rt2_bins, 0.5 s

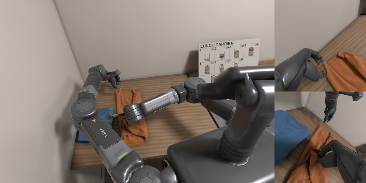R 442 174 64, 4 3 -100, 98 -18 4, 0, tips 14 39 125, 22 48 125, 7 48 126, -10 43 56, -22 42 51. L 712 173 87, -6 -18 -98, -88 47 -4, 28, tips 15 -26 124, 24 -68 125, 6 -68 125, -9 -40 66, -21 -39 60. Base. Camera -64 265 764, 69 -20 -69, -32 -95 -4

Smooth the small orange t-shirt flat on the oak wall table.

0 131 142 122 128 128 128 255 128 128 128 128 128 128 128 128 128 128 128 128 128 128 128 128 128 128 128 128 128 183 128 128 128 128 128 128 128 128 128 128 128 128 128 128 128 128 128 128
